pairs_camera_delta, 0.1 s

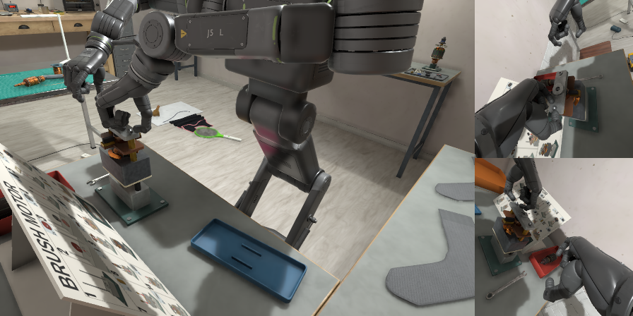R -374 -140 728, -11 97 24, -13 22 -97, 33, tips 15 13 109, 15 80 110, 7 43 74, -10 40 66, -22 39 59. L -223 -50 593, -6 86 51, 98 14 -13, 7, tips 17 -31 107, 18 -63 108, 6 -43 74, -10 -40 65, -22 -40 58. Base. Camera 1303, 6 -85 -52

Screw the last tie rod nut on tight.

R: position x=+0 y=+0 z=-1 rotation rx=-0.1 ry=-0.1 rz=+0.1 grip=+1 thumb thumb_x=+0 thumb_y=+0 thumb_z=+0 index index_x=+0 index_y=+0 index_z=+0 middle middle_x=+0 middle_y=+0 middle_z=+0 ring ring_x=+0 ring_y=+0 ring_z=-1 little little_x=+0 little_y=+0 little_z=+0 | L: position x=+1 y=+0 z=-2 rotation rx=+1.5 ry=-19.4 rz=-11.3 thumb thumb_x=+0 thumb_y=+0 thumb_z=+0 index index_x=+0 index_y=+0 index_z=+0 middle middle_x=+0 middle_y=+0 middle_z=+1 ring ring_x=+0 ring_y=+0 ring_z=+0 little little_x=+1 little_y=+0 little_z=+1 | base forward=+0 left=+0 turn_left=+0.0
